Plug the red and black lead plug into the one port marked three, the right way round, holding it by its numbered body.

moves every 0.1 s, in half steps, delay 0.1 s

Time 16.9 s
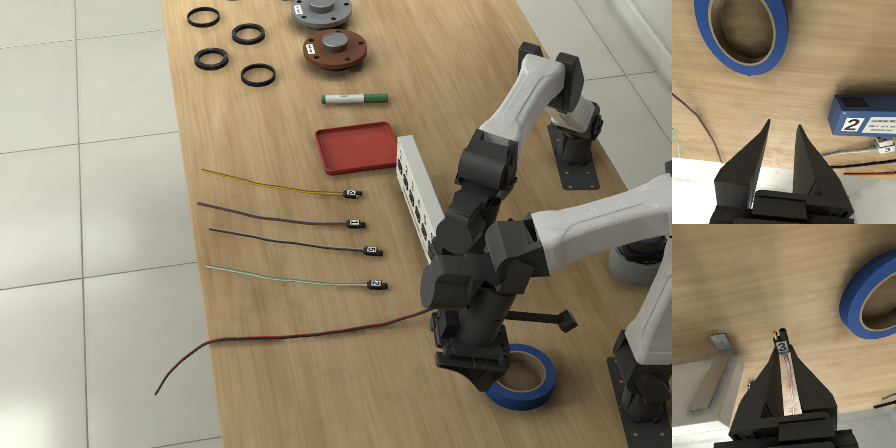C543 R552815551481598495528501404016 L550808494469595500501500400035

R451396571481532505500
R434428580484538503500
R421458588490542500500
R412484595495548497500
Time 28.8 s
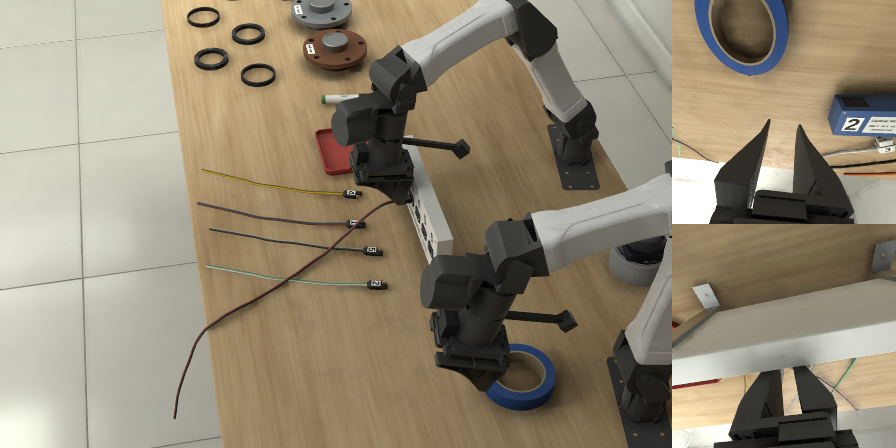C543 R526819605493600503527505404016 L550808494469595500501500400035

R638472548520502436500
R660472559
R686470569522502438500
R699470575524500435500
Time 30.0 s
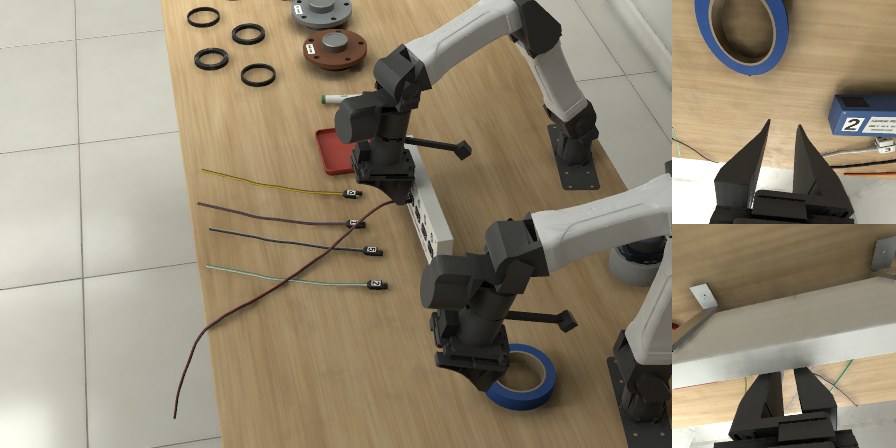C543 R526819605489599502526505404016 L550808494469595500501500400035

R410494472
hold
hold
R450498482491498522500
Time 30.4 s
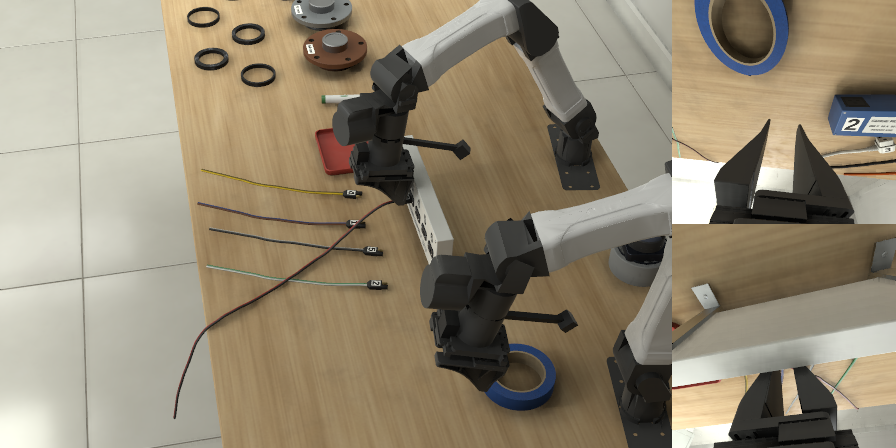C543 R525819605489599503526506404016 L550808494469595500501500400035

R478502489496498511500
R495502495498498502500
R508502501499498496522
R515500504501498492500
R518496509502498489500
R511482508504502489500
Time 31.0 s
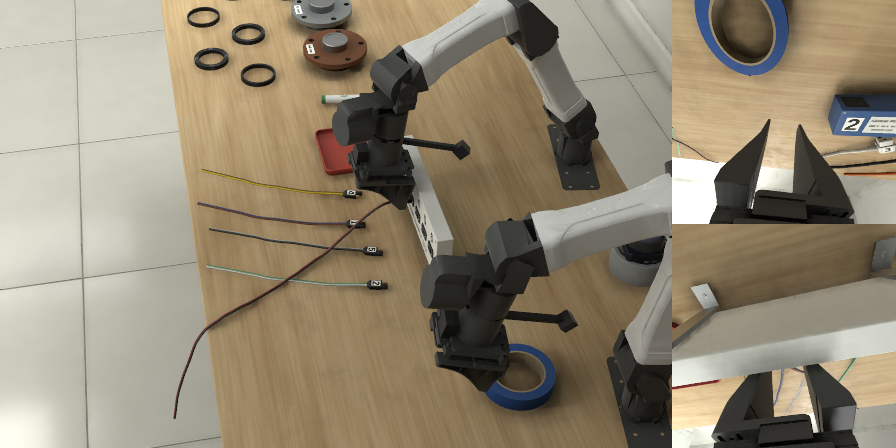C543 R526819605491600503526505404038 L550808494469595500501500400035

R499468504503506493500
R483466497500516498500
R475470496498528500500
R475482498498538500500
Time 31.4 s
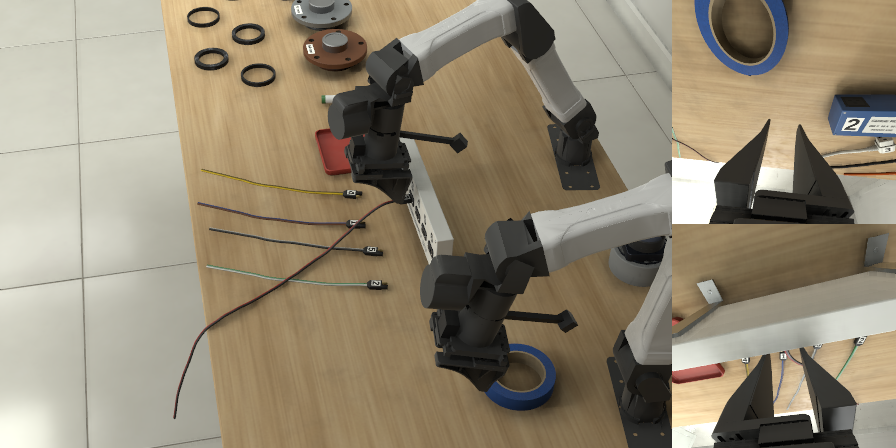C543 R523814604491600503522505403038 L550808494469595500501500400035

R476490500498544500500
R478496502498548502500
R476500504498548502500
R474500504501550504500
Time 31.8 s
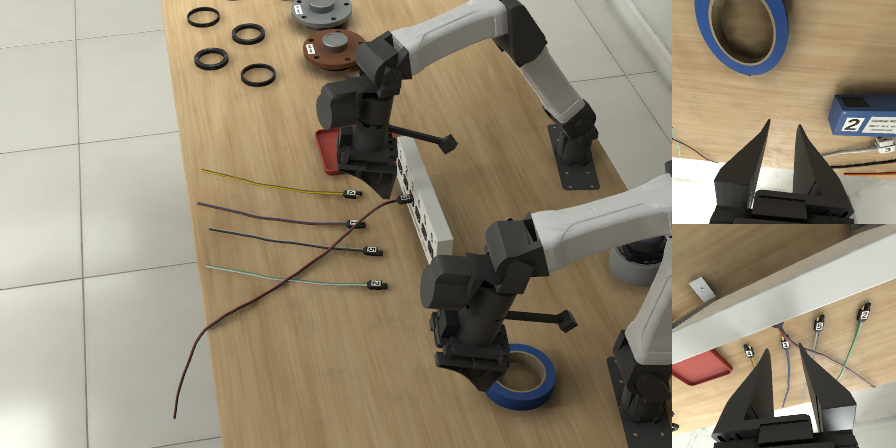C543 R519812604490599503503503400038 L550808494469595500501500400035

R472500505499550504500
R472500503499550504500
R474500502499550504500
R474498502499550504500
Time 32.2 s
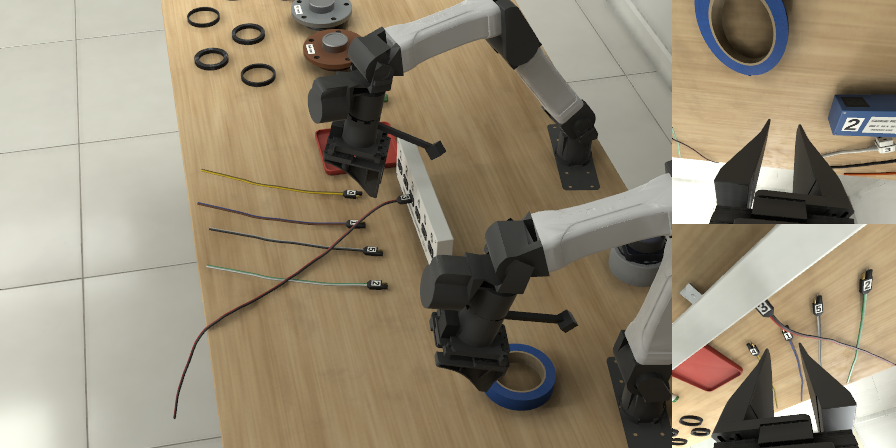C543 R514812605487599504479501402038 L550808494469595500501500400035

R474498500499550504500
R471500499497546505500
R469500499495542505500
R478502500496532503500
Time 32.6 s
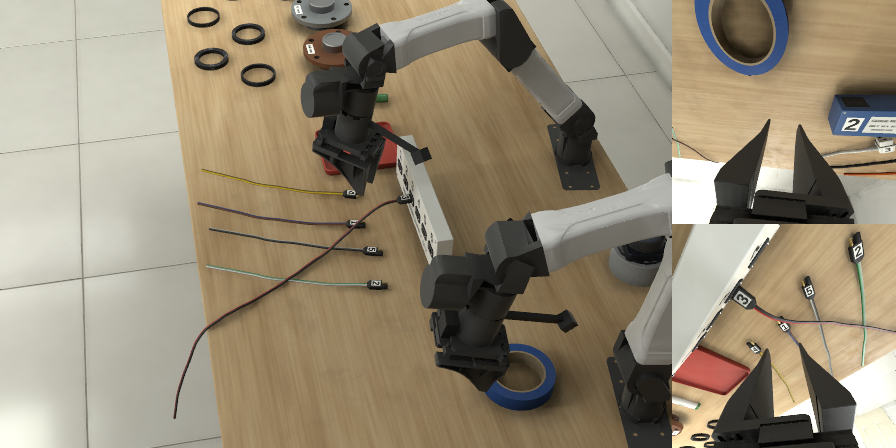C543 R510812604486599505462499408038 L550808494469595500501500400035

hold
hold
hold
hold
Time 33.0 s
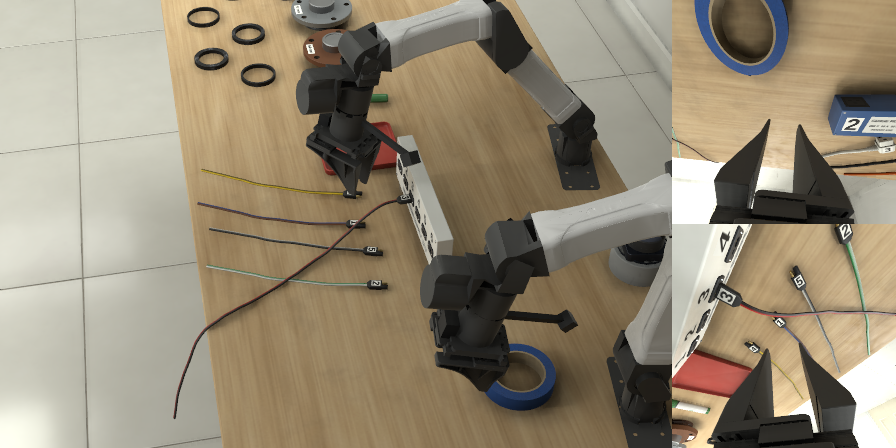C543 R508812604485599504454497411038 L550808494469595500501500400035

R500502502
hold
hold
hold
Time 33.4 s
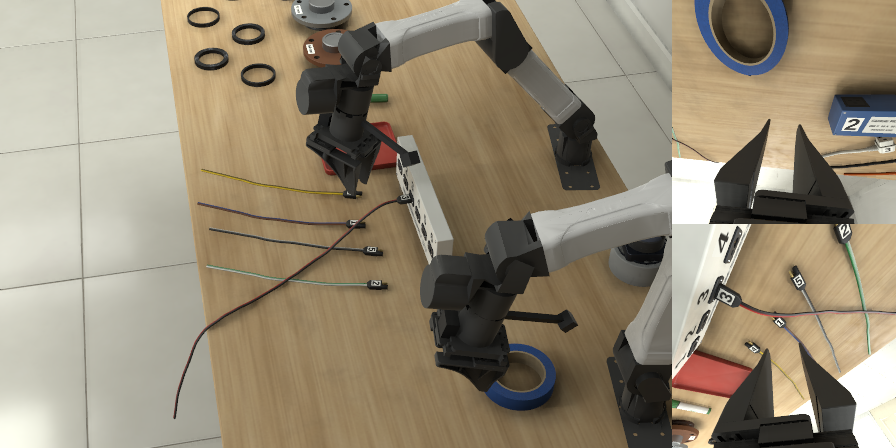C543 R508812604485599504454497411038 L550808494469595500501500400035

hold
hold
hold
hold
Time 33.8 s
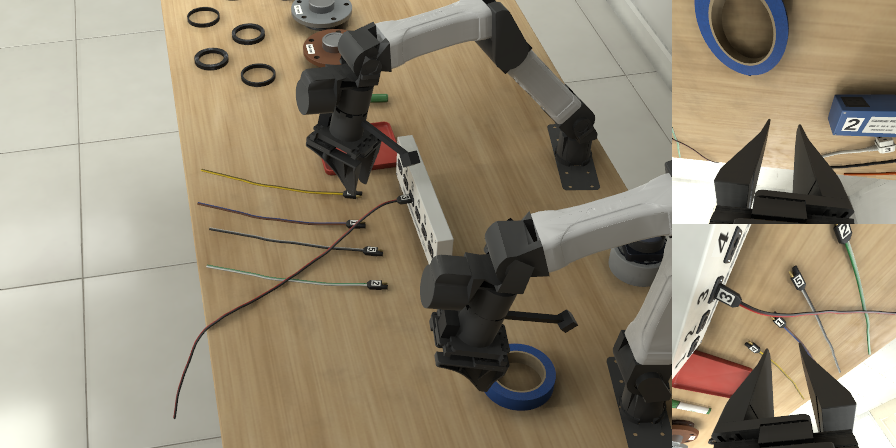C543 R508812604485599504454497411038 L550808494469595500501500400035

done
